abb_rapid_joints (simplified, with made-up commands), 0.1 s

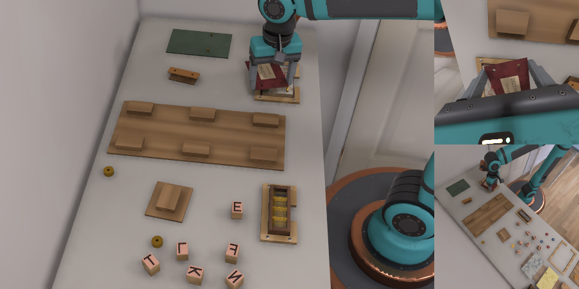R joints 45 -16 124 1 71 50, 358 -295 69, 1 1 -100, 100 -9 1, 81. Camera 795 606 906, -22 -64 -73, -95 30 2
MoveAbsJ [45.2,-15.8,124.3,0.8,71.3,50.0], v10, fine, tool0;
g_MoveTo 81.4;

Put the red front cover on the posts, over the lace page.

MoveAbsJ [50.0,-15.8,126.4,0.3,69.2,61.3], v300, fine, tool0;
g_MoveTo 71.6;
